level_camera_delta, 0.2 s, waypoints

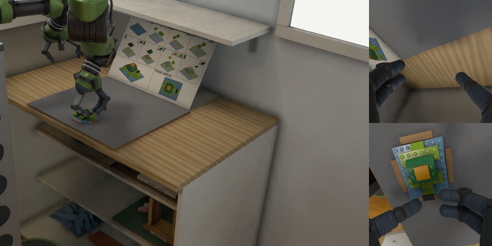R -246 746 1447, 9 100 -4, 70 -4 71, 22, tips 0 -20 130, 12 19 131, -12 19 130. L -371 618 1635, 12 87 49, -94 25 -22, 74, tips 0 46 145, 12 -45 147, -12 -45 146. Base. Camera 779, 4 46 89, 100 -8 0

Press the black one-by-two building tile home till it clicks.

R500496500500500500501t500499500i500500500m500499500 L500500500500500500501t500500500i500500500m500500500
